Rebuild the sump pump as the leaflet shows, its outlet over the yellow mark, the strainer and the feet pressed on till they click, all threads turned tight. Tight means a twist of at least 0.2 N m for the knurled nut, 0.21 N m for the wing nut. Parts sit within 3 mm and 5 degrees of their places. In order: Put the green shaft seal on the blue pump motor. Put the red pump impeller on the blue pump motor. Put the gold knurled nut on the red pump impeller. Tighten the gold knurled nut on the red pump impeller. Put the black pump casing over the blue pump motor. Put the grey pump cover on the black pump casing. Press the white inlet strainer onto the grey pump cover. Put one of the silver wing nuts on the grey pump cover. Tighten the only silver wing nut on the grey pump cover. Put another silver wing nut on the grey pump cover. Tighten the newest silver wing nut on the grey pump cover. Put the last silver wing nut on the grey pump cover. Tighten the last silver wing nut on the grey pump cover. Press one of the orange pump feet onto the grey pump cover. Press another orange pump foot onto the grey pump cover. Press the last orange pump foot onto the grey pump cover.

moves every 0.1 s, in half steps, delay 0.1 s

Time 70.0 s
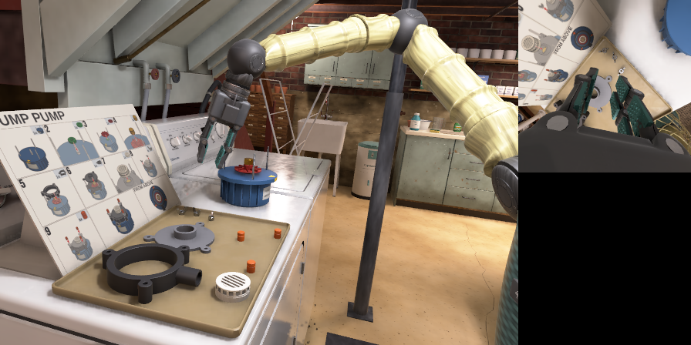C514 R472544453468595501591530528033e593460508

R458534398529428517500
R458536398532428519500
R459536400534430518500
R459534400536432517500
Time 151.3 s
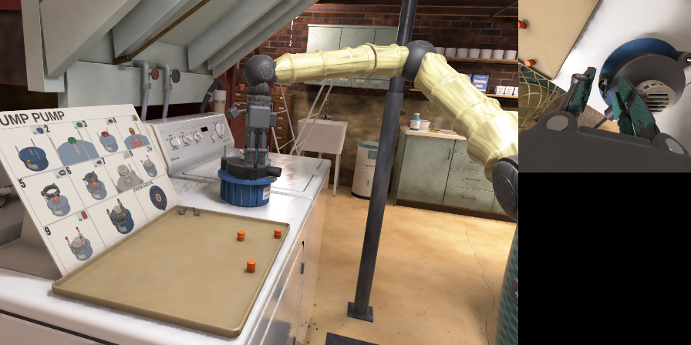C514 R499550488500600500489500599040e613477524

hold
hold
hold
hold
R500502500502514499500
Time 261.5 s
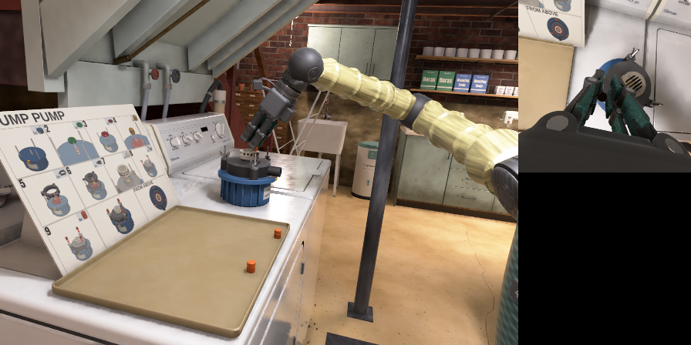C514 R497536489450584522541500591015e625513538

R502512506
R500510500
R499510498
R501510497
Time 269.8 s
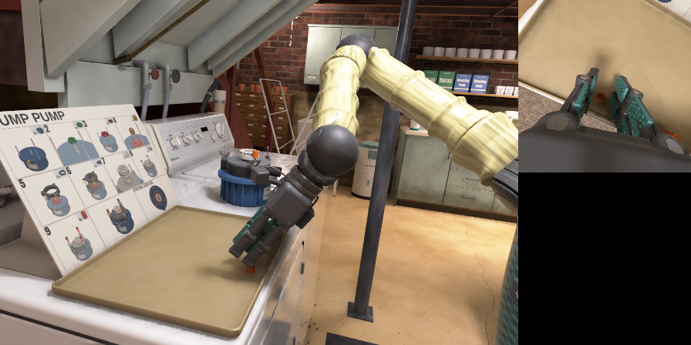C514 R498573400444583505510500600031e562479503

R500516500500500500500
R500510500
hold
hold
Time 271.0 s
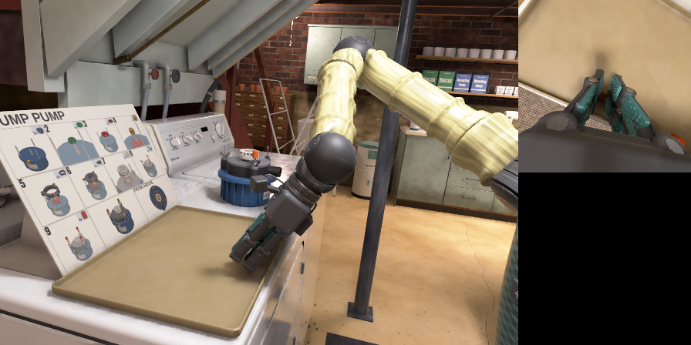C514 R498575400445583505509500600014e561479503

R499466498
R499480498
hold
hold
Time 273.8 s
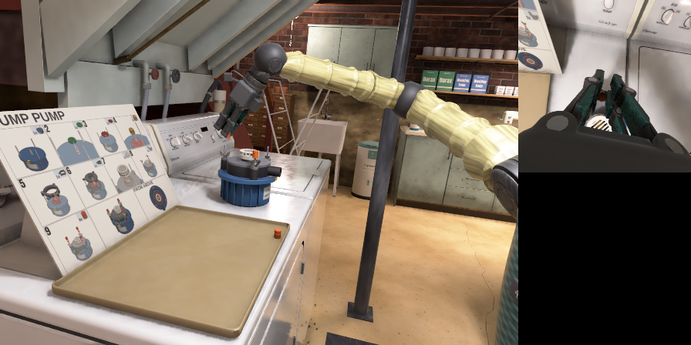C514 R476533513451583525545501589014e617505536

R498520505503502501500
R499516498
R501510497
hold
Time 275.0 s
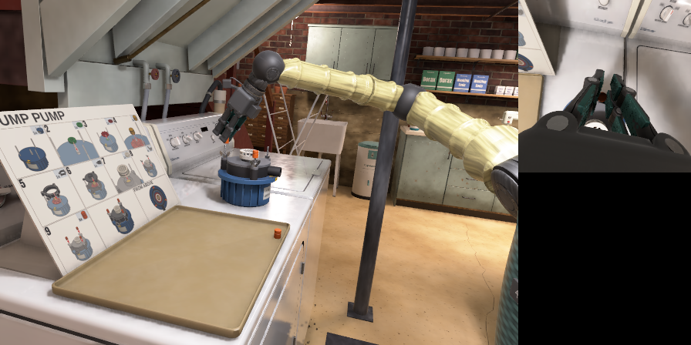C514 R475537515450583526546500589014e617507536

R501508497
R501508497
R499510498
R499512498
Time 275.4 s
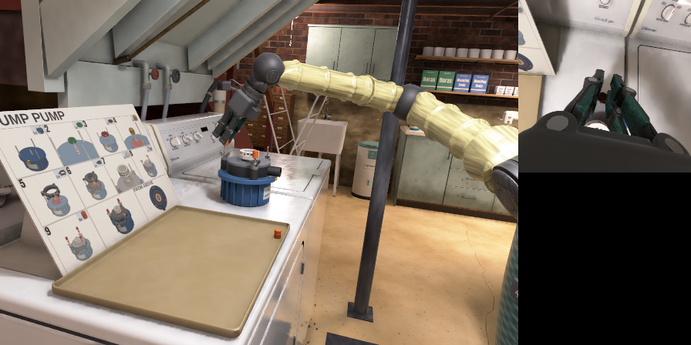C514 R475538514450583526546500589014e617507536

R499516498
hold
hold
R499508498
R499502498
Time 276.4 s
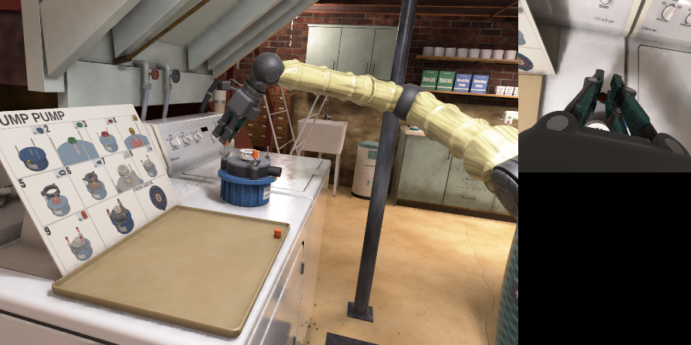C514 R475538514450583526546500589014e617507536

R497502499
R499502498
R501502497
hold
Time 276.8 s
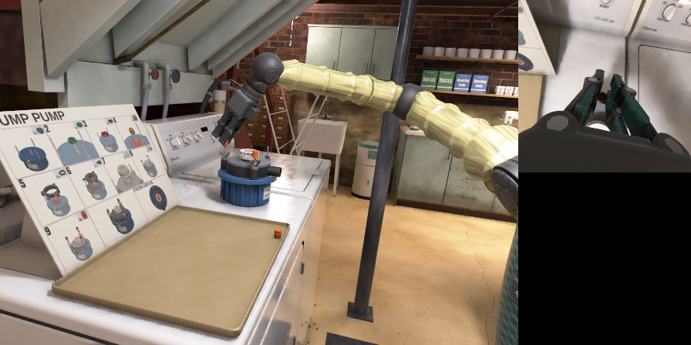C514 R475538514451583526546500589014e617507536

R504502499
R504502501
R503502501
R501502502
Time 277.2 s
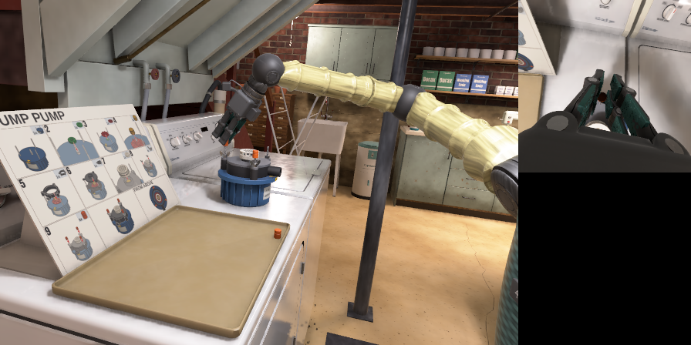C514 R475538514450583526546500589014e617507536

R499504503
R501508502
R502512499
hold
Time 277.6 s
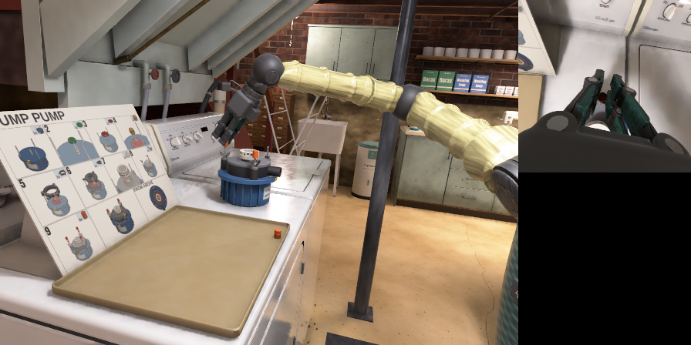C514 R475539514450583526546500589014e617507536

hold
hold
R500512500
R498520501
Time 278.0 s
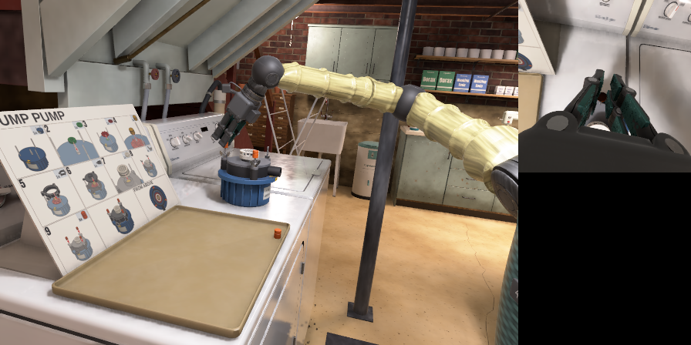C514 R475540514450583526546500589014e617507536

R496522501
R495524504
R495526504
hold
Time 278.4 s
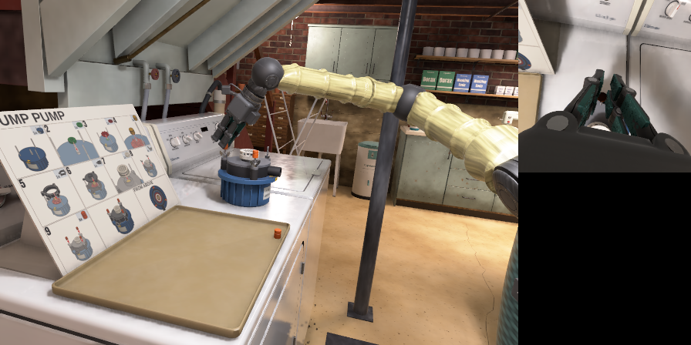C514 R475541514450583526546500589014e617507536

hold
R499514503
R500504500
R502498499
R502494499
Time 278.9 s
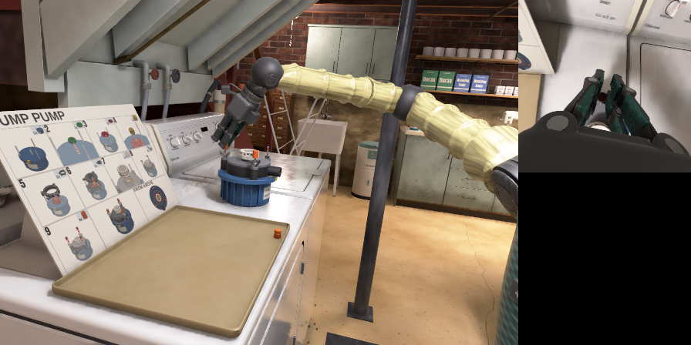C514 R475541514451583526546500589014e617507536

hold
hold
R501498497
R501500497500500500517
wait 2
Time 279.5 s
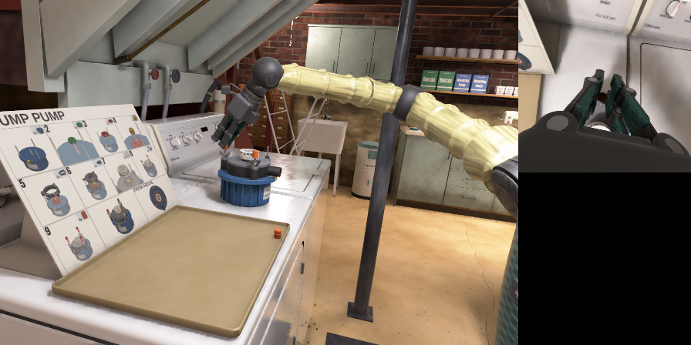C514 R475541514451583525546500589019e617507536

R499502498
R499498498
R501480497
R503460490
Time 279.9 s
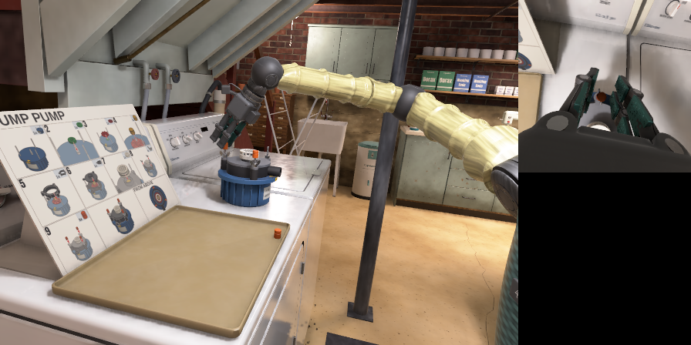C514 R475540514451583526546500589032e617507536

R515456465499498498500
R529464439501494496500
R540478420500492494500e501492497
R544494408497492492500
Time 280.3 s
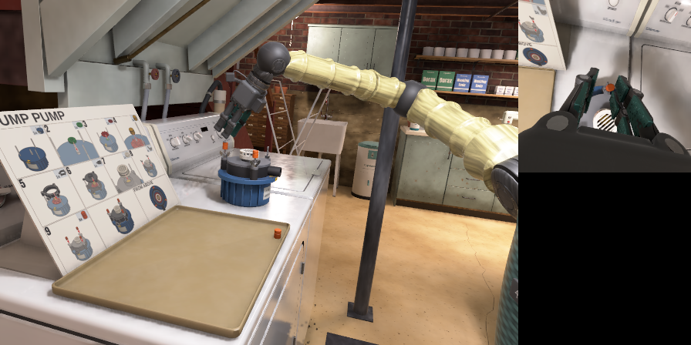C514 R479531505451584524544499590032e617504536

R545506404497492491500
R547510403497492491500
R547520403497492492500
R545530406495490493500
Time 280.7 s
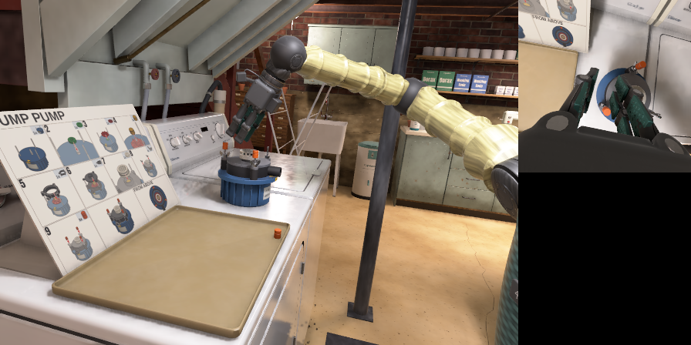C514 R490532485455587520538499592032e617502535

R543542411495490493500
R542552415497492492500
R541560418497492492500
R537564419495492493500
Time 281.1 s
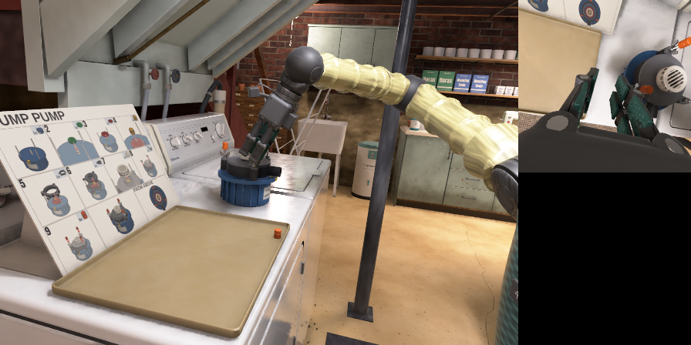C514 R500543463458589515532499595032e615500534

R538566421495492493500
R538566421495492493500
R537568425496492495500
R534568433496494495500e465494491
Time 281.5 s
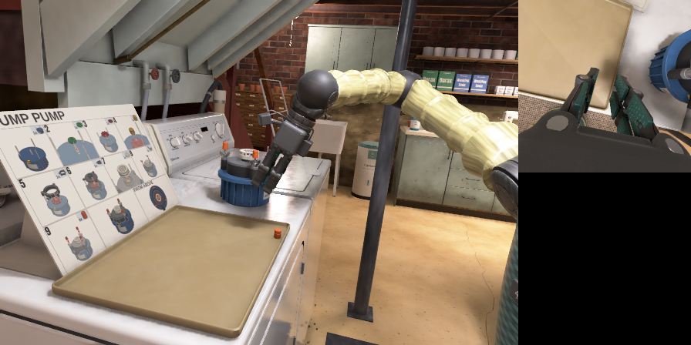C514 R508557447461591511526499596032e609497532

R522562454496496495500
R509556478
R506542492
R503528497
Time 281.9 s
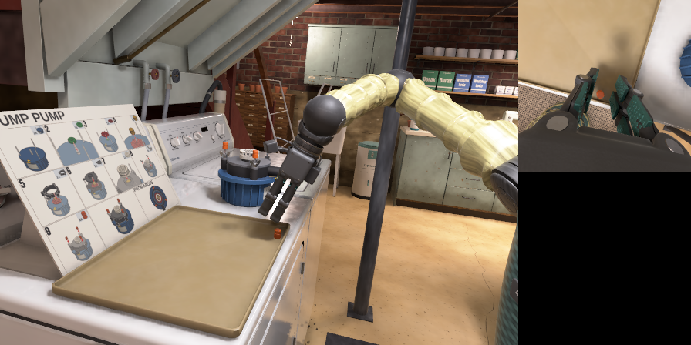C514 R511568441463592509525500597032e604497531

R499516498
R499510498
hold
hold
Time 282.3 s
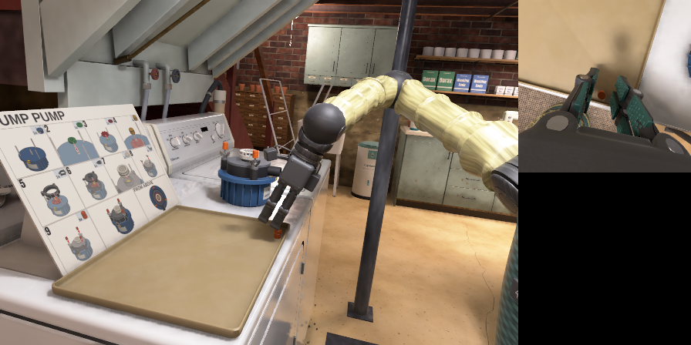C514 R511571440463592509525500597032e603498531

R500502500
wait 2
R500514500
R500524500502498499500
R501528502
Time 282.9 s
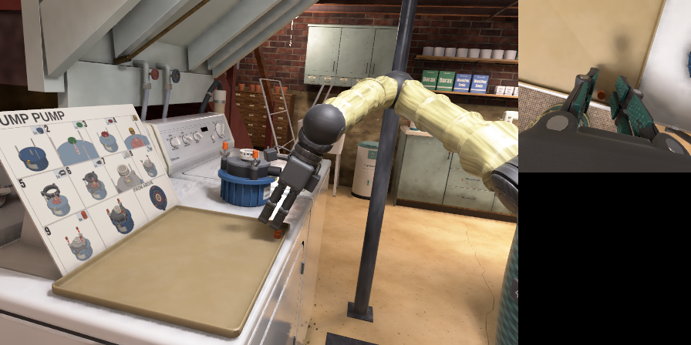C514 R511572441463592509525501597032e603498531

R499526503
R500518500
R500508500
hold
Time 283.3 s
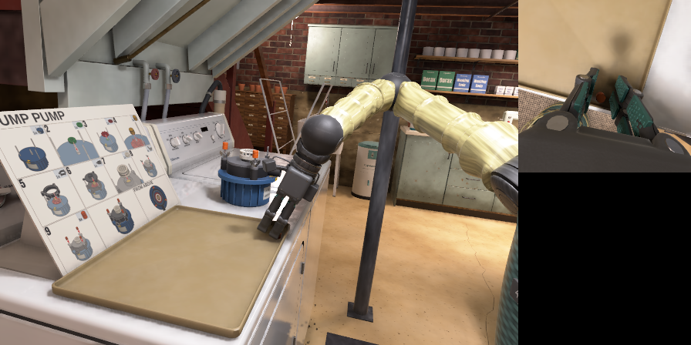C514 R511577441463592509524500597032e601500531

hold
R499502498500500500475
hold
hold
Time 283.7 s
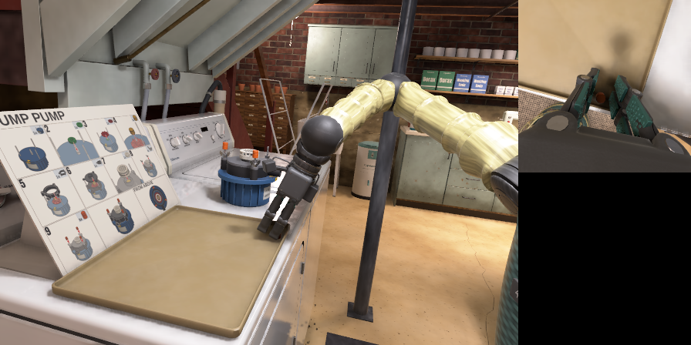C514 R511577441463592509524500597022e601500531

R502502499
R502500499
R499484498
R499468498
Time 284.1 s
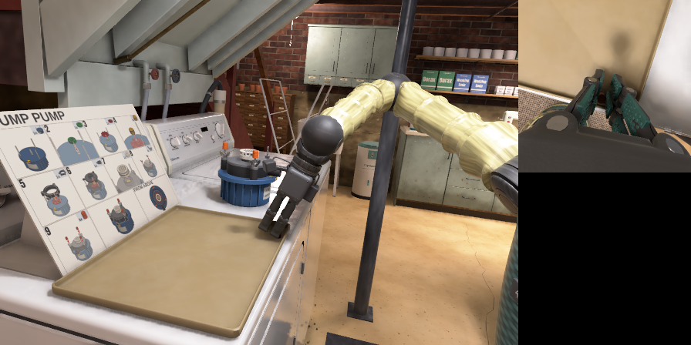C514 R511577441463592509524500597015e602500531

R499462498
R499466498
R500482500
R500494500
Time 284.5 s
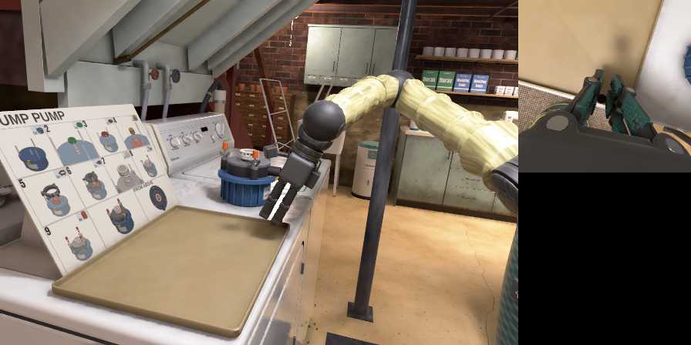C514 R511569441463592509524500597015e604497531

hold
hold
R500484511500502500500
R499462528500504500500
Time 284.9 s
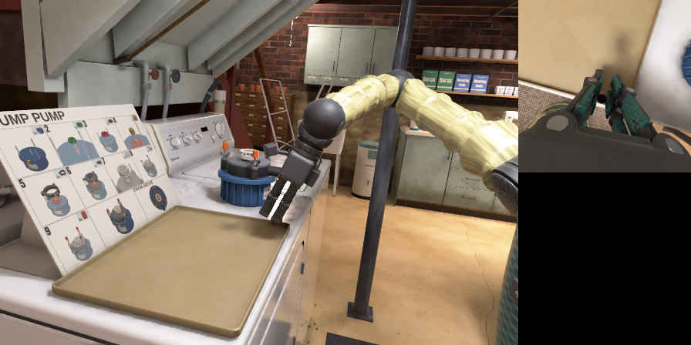C514 R511567442463592510524500597015e605497531

R499444551500508500500
R497434569500510500500
R495428576502510499500
R494426579502512499500
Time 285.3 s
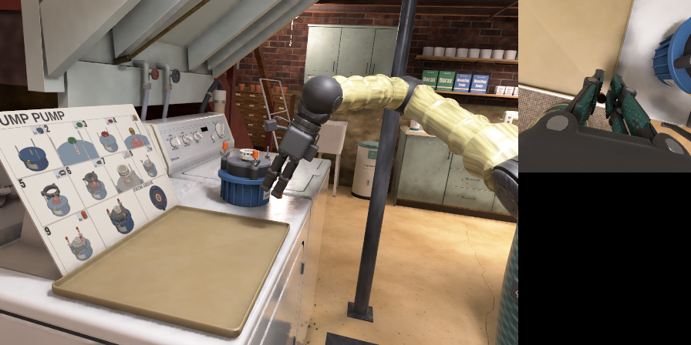C514 R511553456464592511530500595015e616503535

R494428579502512499500e536524511
R494434580502512499500
R494444587502512499500
R494452593502514499500
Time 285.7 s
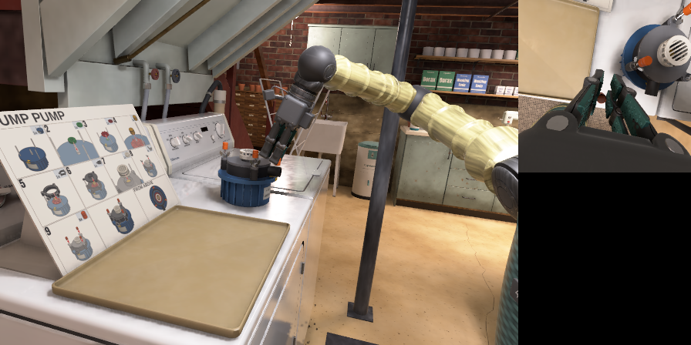C514 R509538474465593514538500592015e624509537

R493466600502516499500
R492478604503516501500
R493490606503514501500
R493496608503514501500
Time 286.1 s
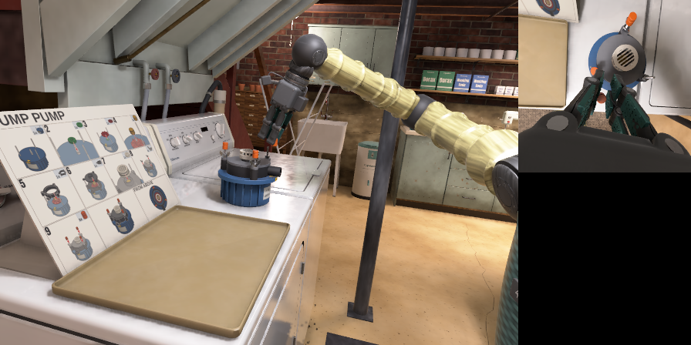C514 R508532497467593518548501588015e630516539

R493498608503516501500
R493500602503516501500e508530504
R494508580503512501500e505524502
R495518553502508499500e505518502
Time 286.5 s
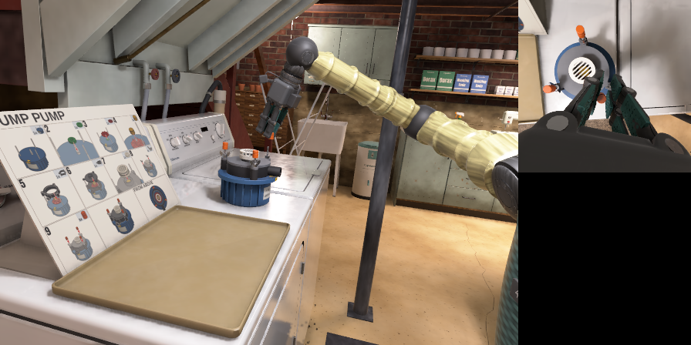C514 R507532519468593521557501582015e632523540

R498520526e503512501
R499522504503502501500
R499514496
R501508496
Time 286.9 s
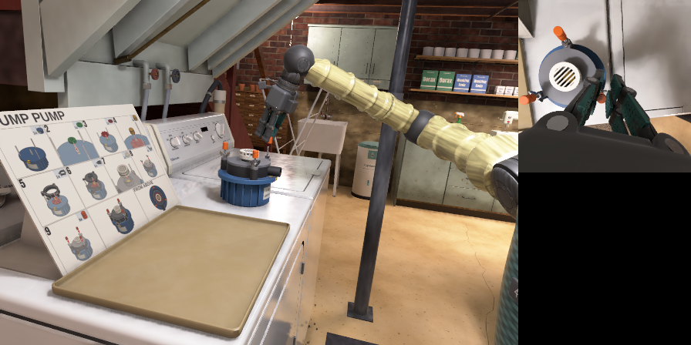C514 R507536522468592522558500581015e633526540

hold
hold
hold
hold
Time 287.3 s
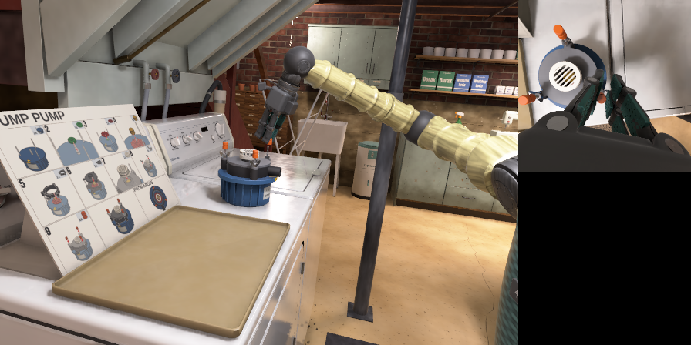C514 R507537522468592523558500581015e633526540

hold
hold
hold
hold
hold
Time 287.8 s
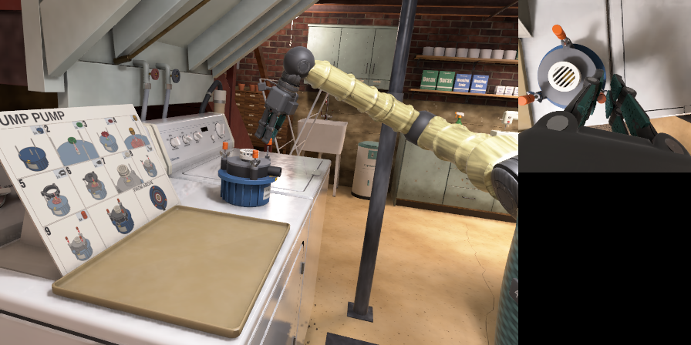C514 R507537522468592522558500581015e633526540

hold
R499500496
hold
hold
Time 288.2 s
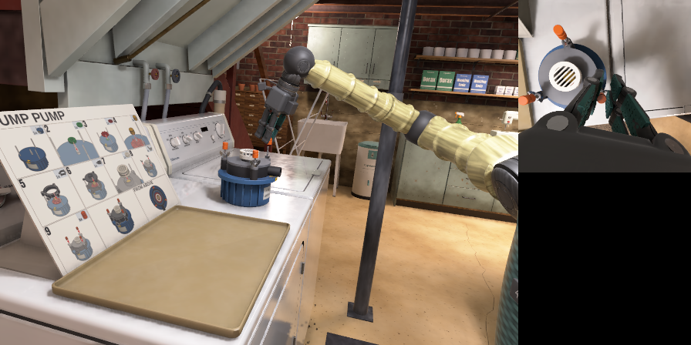C514 R507537522468592523558500581015e633526540

hold
R500504500
R499508503
R498510501
R499510498
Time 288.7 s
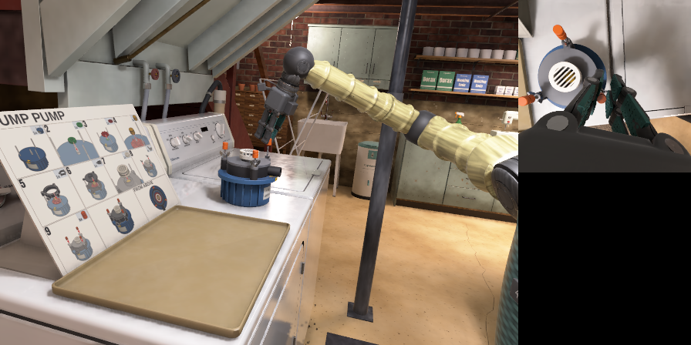C514 R506538522468592522558500581015e633527540

R501510497
R501508497
R501512497
R500514500
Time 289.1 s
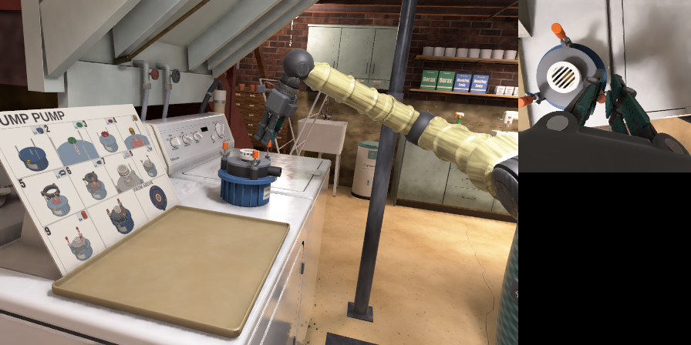C514 R506538522468592523558500581015e634527540

hold
hold
R500506500
R500500500
R502498499
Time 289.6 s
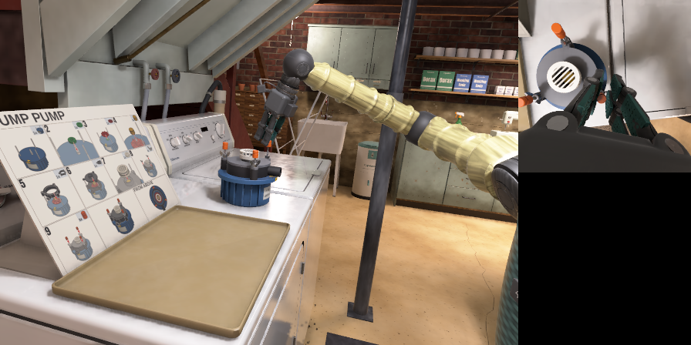C514 R506538522468592523558500581015e634527540

hold
R501500497
R499504498
R497504499
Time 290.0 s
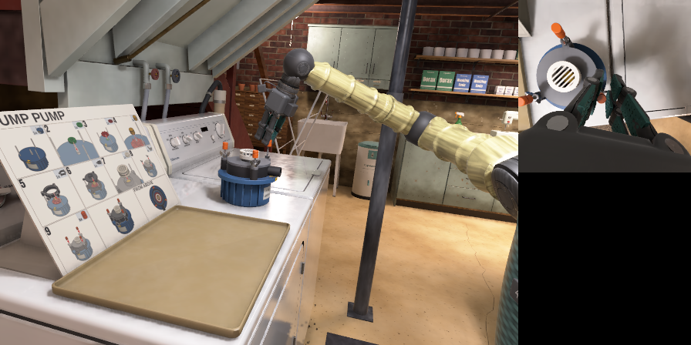C514 R506538522468592523558500581015e634527540

R497502499
R499502496
R501502496
R503502497
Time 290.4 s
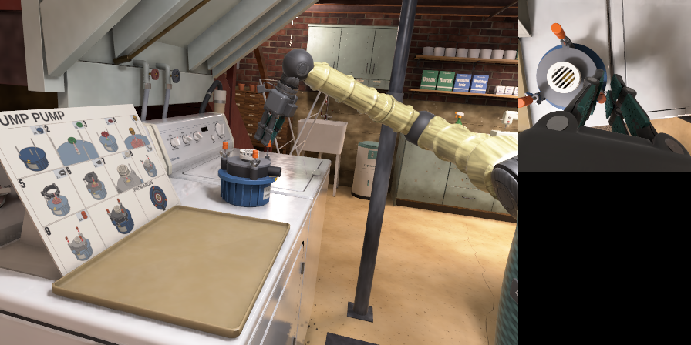C514 R506538522468592523558500581015e633527540

R504504499
R503504501
hold
R499504503
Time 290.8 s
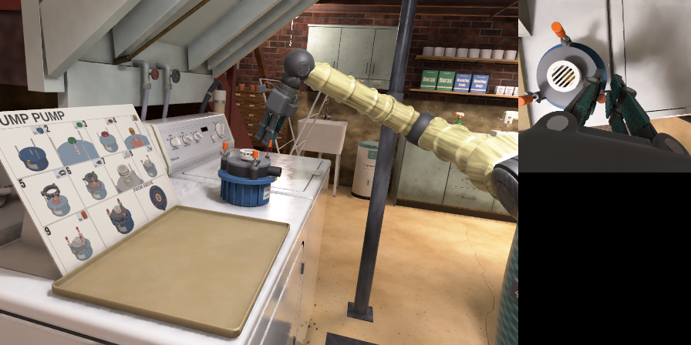C514 R507538522468592522558500581015e634527540

hold
R497510499
R499514498
hold
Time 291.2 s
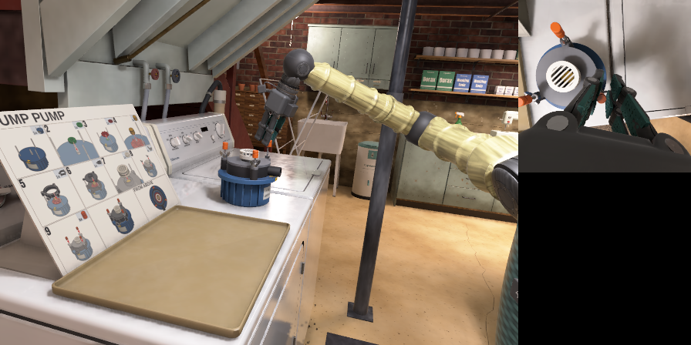C514 R507538522468592523558500581015e634527540

hold
R499506498
R499500498
R499498498
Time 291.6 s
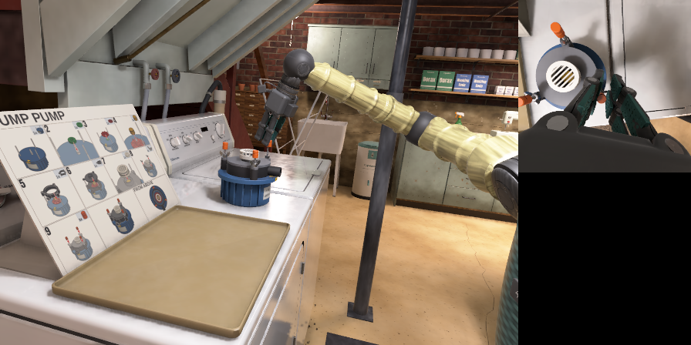C514 R507538522468592523558500581015e634527540

hold
R499502498
hold
R501504497
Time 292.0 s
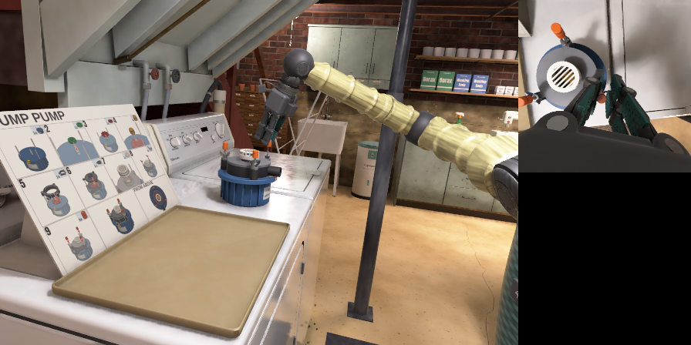C514 R506538522468592523558500581015e634527540

R503502497
hold
R503502501
R501504502
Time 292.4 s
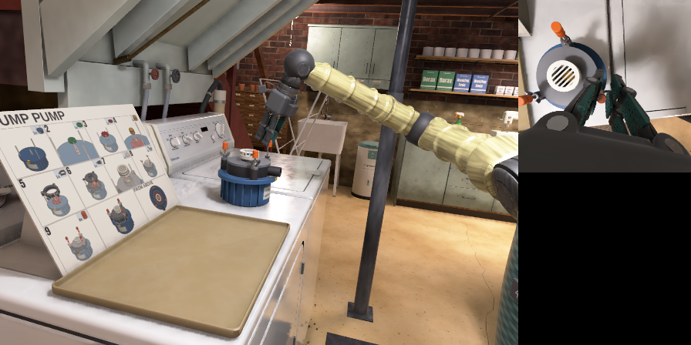C514 R507538522468592523558500581015e634527540

R497504503
R496504501
R495504498
R496504495
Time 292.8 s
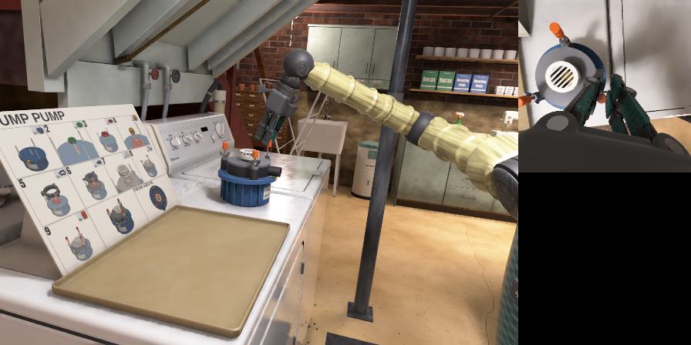C514 R506538523468592523558500581015e634527540

R498506494
R501508496
R503514497
hold
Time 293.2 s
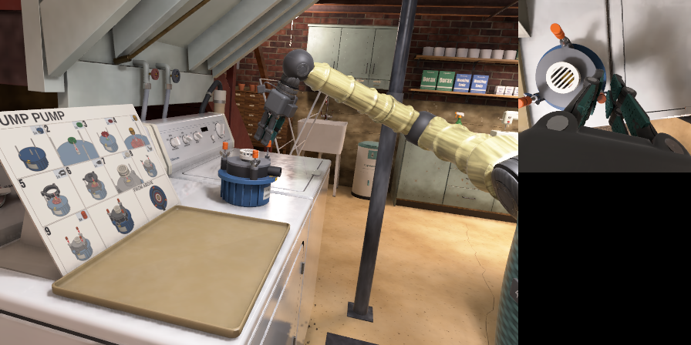C514 R506539522468592523558500581015e634527540

hold
hold
R501506497
R501500497
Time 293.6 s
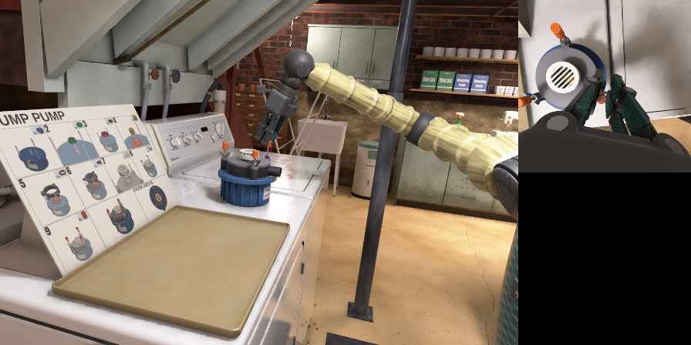C514 R506539522468592523558500581015e634527540

R501498497
hold
R501500497
R501504497
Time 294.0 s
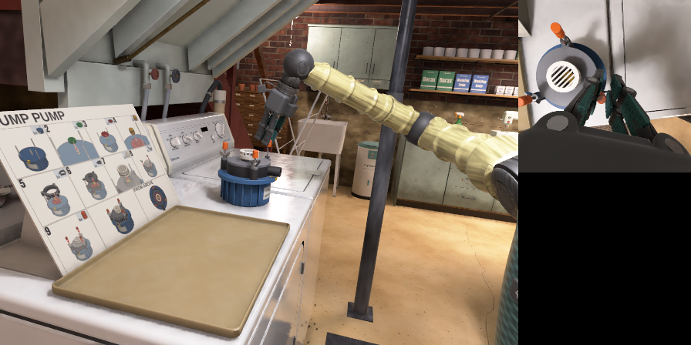C514 R506538522468592523558500581015e634527540

R502504499
hold
R500502500
R498502501
R497504499
